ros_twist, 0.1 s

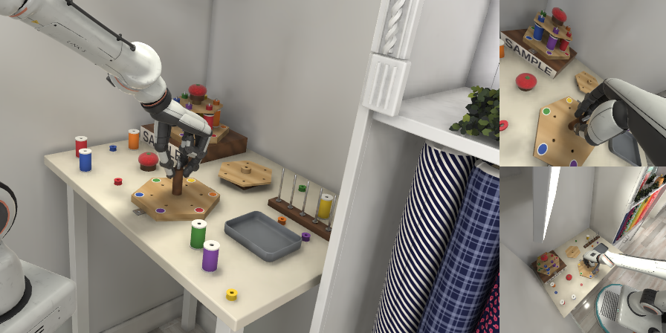R 530 -115 87, 0 0 -100, 91 -42 0, 12, tips 21 49 176, 34 80 178, 8 84 178, -15 61 80, -31 59 72. Camera -412 -619 587, 86 30 -41, 37 -92 12

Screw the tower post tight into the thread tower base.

twist: {linear: {x: 0.005, y: 0.004, z: 0.000}, angular: {x: 0.04, y: -0.07, z: -0.84}}
gripper: {position: 0.000}
thumb: {thumb_x: 0.000, thumb_y: 0.000, thumb_z: 0.000}
index: {index_x: 0.000, index_y: 0.000, index_z: 0.000}
middle: {middle_x: 0.000, middle_y: 0.000, middle_z: 0.000}
ring: {ring_x: 0.000, ring_y: 0.000, ring_z: 0.000}
little: {little_x: 0.000, little_y: 0.000, little_z: 0.000}
